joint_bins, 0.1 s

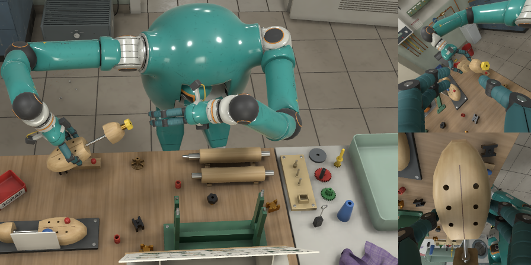R joints -12 97 57 101 -55 102 12, 363 -424 176, -7 39 -92, -99 -15 1, 68, tips 0 -45 145, 12 42 147, -12 38 146. L joints 112 17 -19 75 -75 88 -157, 434 -182 366, -39 -82 -43, -62 58 -53, 46, tips 0 32 145, 12 -31 147, -12 -31 146. Torso joints 369. Base. Camera 1357 -287 1408, -63 14 -77, 17 98 5

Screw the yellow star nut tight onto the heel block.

128 141 119 126 129 126 101 108 128 128 128 128 128 128 128 128 128 130 132 131 128 132 132 130 92 128 128 128 128 128 128 128 128 128 128 128 128 128
